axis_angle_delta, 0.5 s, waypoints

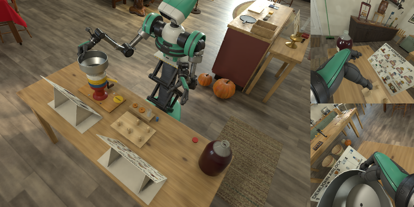R 648 -362 347, 72 41 -57, 31 -91 -26, 0, tips 13 37 125, 20 47 124, 8 49 125, -12 51 121, -27 49 109. L 499 353 340, 79 -14 -59, -17 -99 0, 96, tips 15 12 123, 21 -106 124, 4 -106 125, -13 -107 122, -28 -104 102. Base. Camera 1267 697 1182, -57 -36 -74, -61 79 9

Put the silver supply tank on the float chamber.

right position: -0.3 0.6 -0.1; rotation: -0.92 -0.38 -0.03 1.8; gripper: 0.0; thumb: 0.9 3.5 -1.7; index: -0.1 -1.6 -0.7; middle: -0.3 -1.0 -0.6; ring: 0.1 -0.6 -0.3; little: -0.1 0.0 0.0
left position: 0.0 0.0 0.0
